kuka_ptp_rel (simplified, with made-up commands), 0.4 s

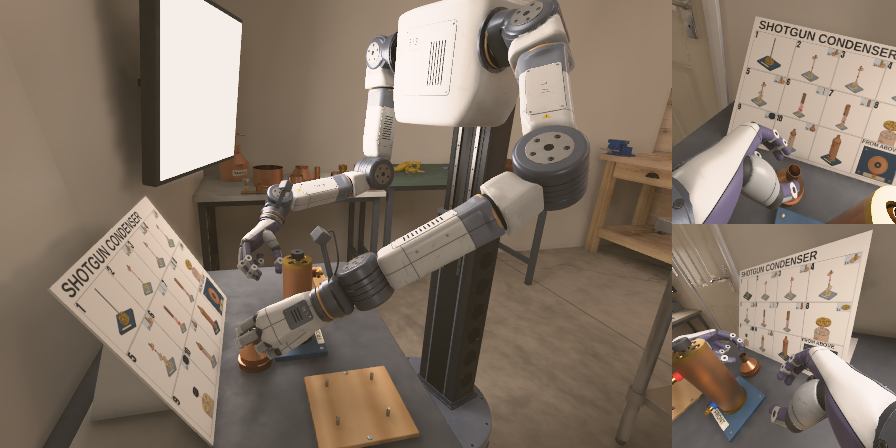R joints 5 -5 1 79 -131 50 173, 535 -33 97, -1 77 -64, 100 2 0, 35, tips 15 21 124, 24 71 125, 7 72 125, -10 40 66, -22 39 60. L joints 40 35 -77 63 140 -1 -21, 626 152 78, 15 -72 -68, -98 -20 0, 37, tips 15 -21 124, 24 -73 126, 7 -73 126, -10 -40 66, -22 -39 60. Torso joints 860. Base. Camera 815 694 464, -51 -80 -31, -85 53 3

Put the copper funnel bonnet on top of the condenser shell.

R: PTP_REL {A1 0.07, A2 -0.10, A3 -0.07, A4 -0.04, A5 -0.17, A6 -0.07, A7 0.08}
L: PTP_REL {A1 -2.80, A2 -3.31, A3 4.76, A4 -3.94, A5 -2.29, A6 -1.86, A7 -2.06}
